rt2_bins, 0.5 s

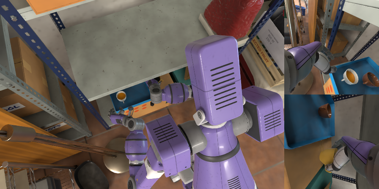R 566 23 530, 34 -65 -68, 89 46 0, 51, tips 16 14 124, 21 82 125, 4 78 125, -13 75 121. L 455 327 558, 70 -17 -69, -12 -99 12, 28, tips 15 -25 125, 21 -68 125, 4 -68 125, -12 -69 122. Camera 69 298 1702, 34 -12 -93, -37 -93 -1

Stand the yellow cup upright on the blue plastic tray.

0 111 193 128 128 129 200 159 128 128 128 128 128 128 128 128 128 128 128 128 128 128 128 128 128 128 181 128 128 128 128 128 128 128 128 128 128 128 128
